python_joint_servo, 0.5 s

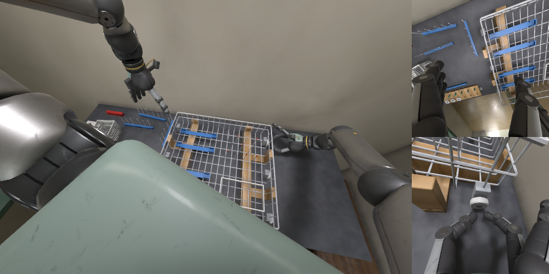R joints 68 13 -101 26 -52 54 81, 639 -77 54, -10 76 -64, 87 37 31, 10, tips 0 -15 145, 23 102 129, 0 13 146, -23 102 129. L joints 7 130 -13 131 -59 26 -138, 343 443 336, 0 0 -100, 0 -100 0, 126, tips 0 76 145, 23 -74 147, 0 -74 147, -23 -74 147. Torso joints 852. Base. Camera 113 39 734, 45 28 -85, 54 -84 0
right.servo_j([1.189, 0.229, -1.769, 0.452, -0.903, 0.943, 1.417])
right.gripper.move(0.010)
right.move_thumb(0.000, -0.015, 0.145)
right.move_index(0.023, 0.102, 0.129)
right.move_middle(0.000, 0.013, 0.146)
right.move_ring(-0.023, 0.102, 0.129)
left.servo_j([0.119, 2.263, -0.222, 2.290, -1.035, 0.458, -2.417])
left.gripper.move(0.126)
left.move_thumb(0.000, 0.076, 0.145)
left.move_index(0.023, -0.074, 0.147)
left.move_middle(0.000, -0.074, 0.147)
left.move_ring(-0.023, -0.074, 0.147)
torso.move(0.852)
base.move(0.000, 0.000, 0.000)

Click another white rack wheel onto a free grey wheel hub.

right.servo_j([1.179, 0.246, -1.698, 0.504, -0.938, 0.867, 1.399])
right.move_index(0.023, 0.103, 0.129)
right.move_middle(0.000, 0.013, 0.147)
right.move_ring(-0.023, 0.103, 0.130)
